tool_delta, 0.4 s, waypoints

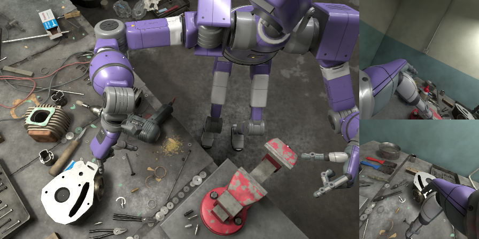R -173 857 282, 25 96 -9, -82 16 -55, 72, tips 15 -12 123, 16 105 124, 6 44 74, -10 40 66. L 351 754 210, -94 33 -8, 3 32 95, 72, tips 15 12 123, 16 -105 124, 6 -43 74, -10 -40 66. Camera 1030, 1 90 44, 100 -1 0

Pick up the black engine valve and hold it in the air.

R481489513512498523499t500500500i500500500m500500501r500500500 L500500500500500500499t500500500i500500500m500500500r500499500
